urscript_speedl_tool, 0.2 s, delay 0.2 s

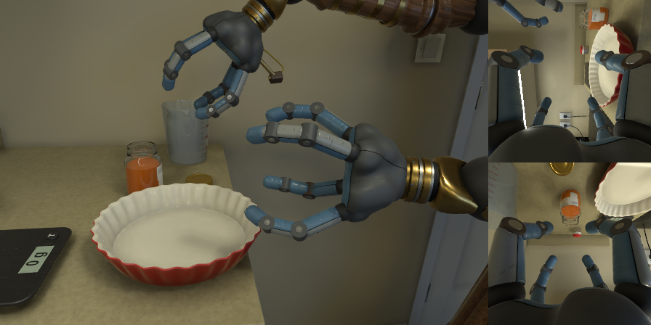R -108 114 677, -68 72 -12, -37 -49 -79, 90, tips 0 -55 178, 54 0 179, 0 54 179, -55 0 179. L 38 175 465, -96 0 27, 19 71 68, 132, tips 0 75 179, 76 0 179, 0 -76 179, -75 0 179. Camera 1229, 1 35 94, 100 -2 0

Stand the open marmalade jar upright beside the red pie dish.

speedl(in_tool([-0.004, 0.000, 0.004, 0.00, 0.00, 0.00]), a=5) # right
rq_move(137) # right
set_thumb([0.000, 0.000, 0.000]) # right
set_index([0.000, 0.000, 0.000]) # right
set_middle([0.000, 0.000, 0.000]) # right
set_ring([0.000, 0.000, 0.000]) # right
speedl(in_tool([-0.001, 0.002, 0.003, 0.00, 0.00, 0.00]), a=5) # left
rq_move(82) # left
set_thumb([0.000, 0.000, 0.000]) # left
set_index([0.000, 0.000, 0.000]) # left
set_middle([0.000, 0.000, 0.000]) # left
set_ring([0.000, 0.000, 0.000]) # left
